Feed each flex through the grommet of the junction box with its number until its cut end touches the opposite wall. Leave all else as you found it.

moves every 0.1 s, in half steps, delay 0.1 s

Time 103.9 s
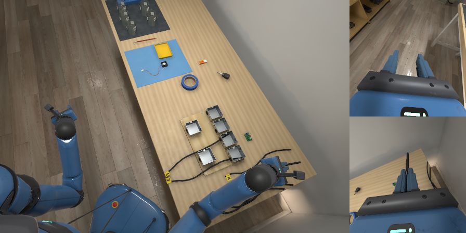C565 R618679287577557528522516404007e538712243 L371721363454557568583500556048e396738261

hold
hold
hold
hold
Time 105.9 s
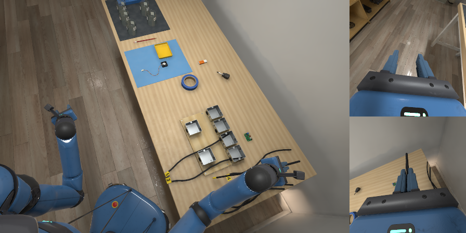C565 R618679287577557528522516404007e538712243 L371721363454557568583500556048e396738261

hold
hold
hold
hold
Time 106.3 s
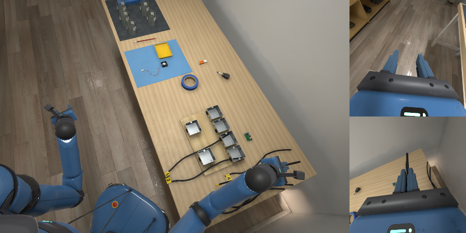C565 R618679287577557528522516404007e538712243 L371721363454557568583500556048e396738261

hold
hold
hold
hold
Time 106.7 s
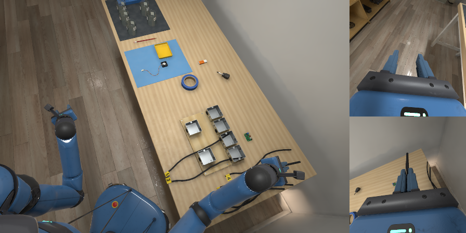C565 R618679287577557528522516404007e538712243 L371721363454557568583500556048e396738261

hold
hold
hold
hold
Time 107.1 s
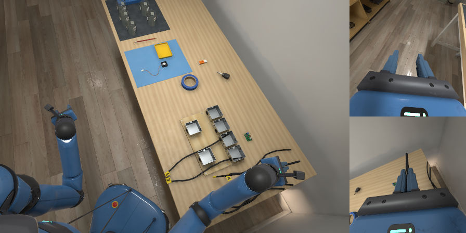C565 R618679287577557528522516404007e538712243 L371721363454557568583500556048e396738261

hold
hold
hold
hold
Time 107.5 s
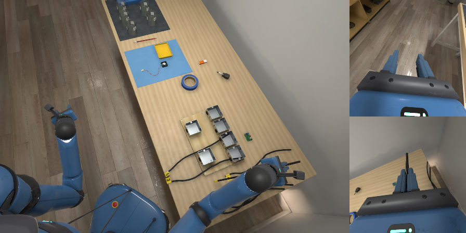C565 R618679287577557528522516404007e538712243 L371721363454557568583500556048e396738261

hold
hold
hold
hold
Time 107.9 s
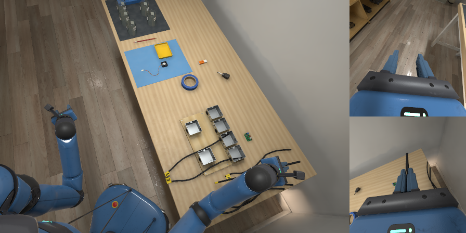C565 R618679287577557528522516404007e538712243 L371721363454557568583500556048e396738261

hold
hold
R491498505
R482498511500498500500
R468500521498498501500
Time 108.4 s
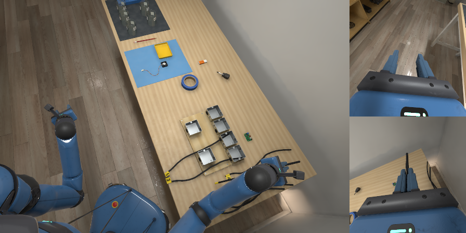C565 R617679288577557528523516404007e537713244 L371721363454557568583500556048e396738261

R454500529498498499500
R438498540496498499500
R425500550496496499500
R413500559495496497500
